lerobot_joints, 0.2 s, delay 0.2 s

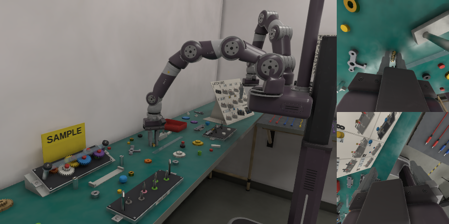R joints 47 17 26 121 -1 16 9, 256 -401 176, -1 0 -100, -82 -57 0, 94. L joints 14 66 18 65 0 31 -53, 523 305 15, 0 0 -100, -63 -77 0, 20. Torso joints 783. Base. Camera -110 1222 450, 50 -83 -24, -85 -52 4
{"right_j1.pos": 47.3, "right_j2.pos": 16.9, "right_j3.pos": 26.1, "right_j4.pos": 120.8, "right_j5.pos": -0.5, "right_j6.pos": 16.4, "right_j7.pos": 8.6, "right_grip.pos": 100, "left_j1.pos": 14.1, "left_j2.pos": 65.9, "left_j3.pos": 18.3, "left_j4.pos": 64.9, "left_j5.pos": -0.4, "left_j6.pos": 30.9, "left_j7.pos": -53.1, "left_grip.pos": 21, "t1.pos": 783.1, "forward.pos": 0.0, "left.pos": 0.0, "turn_left.pos": 0.0}

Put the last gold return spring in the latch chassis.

{"right_j1.pos": 47.3, "right_j2.pos": 16.9, "right_j3.pos": 26.1, "right_j4.pos": 120.8, "right_j5.pos": -0.5, "right_j6.pos": 16.4, "right_j7.pos": 8.6, "right_grip.pos": 100, "left_j1.pos": 14.0, "left_j2.pos": 65.9, "left_j3.pos": 18.2, "left_j4.pos": 64.9, "left_j5.pos": -0.4, "left_j6.pos": 31.0, "left_j7.pos": -53.0, "left_grip.pos": 13, "t1.pos": 783.1, "forward.pos": 0.0, "left.pos": 0.0, "turn_left.pos": 0.0}
